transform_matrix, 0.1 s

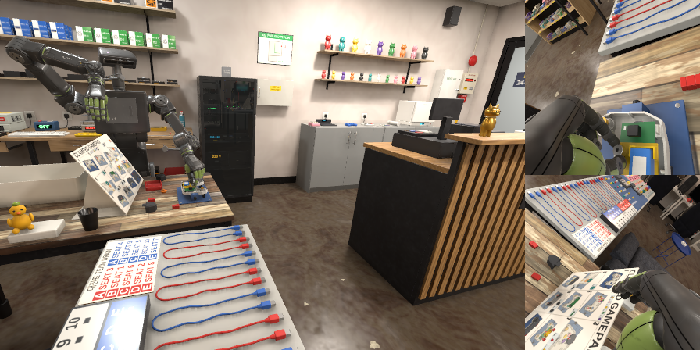R 425 -45 1106, 0 0 -100, 100 0 0, 96, tips 15 -12 123, 21 106 124, 4 106 125, -13 107 122, -28 104 102. L 596 308 805, 0 -1 -100, -89 -46 0, 2, tips 14 -34 124, 16 -60 125, 6 -44 72, -10 -40 64, -21 -39 58. Base. Camera 1747 138 1244, -86 40 -32, 41 91 4
right matrix: 0.000 1.000 -0.002 0.425 1.000 0.000 -0.001 -0.045 -0.001 -0.002 -1.000 1.106; gripper: 0.096; thumb: 0.015 -0.012 0.123; index: 0.021 0.106 0.124; middle: 0.004 0.106 0.125; ring: -0.013 0.107 0.122; little: -0.028 0.104 0.102
left matrix: 0.462 -0.887 -0.002 0.596 -0.887 -0.462 -0.007 0.308 0.005 0.005 -1.000 0.805; gripper: 0.002; thumb: 0.014 -0.034 0.124; index: 0.016 -0.060 0.125; middle: 0.006 -0.044 0.072; ring: -0.010 -0.040 0.064; little: -0.021 -0.039 0.058
base: 0.000 0.000 0.000

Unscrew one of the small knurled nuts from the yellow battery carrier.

right matrix: 0.000 1.000 -0.001 0.424 1.000 0.000 -0.001 -0.045 -0.001 -0.001 -1.000 1.106
left matrix: 0.470 -0.883 -0.001 0.595 -0.883 -0.470 -0.002 0.310 0.001 0.002 -1.000 0.806; gripper: 0.007; thumb: 0.014 -0.030 0.124; index: 0.016 -0.064 0.125; middle: 0.006 -0.044 0.073; ring: -0.010 -0.040 0.066; little: -0.021 -0.039 0.059
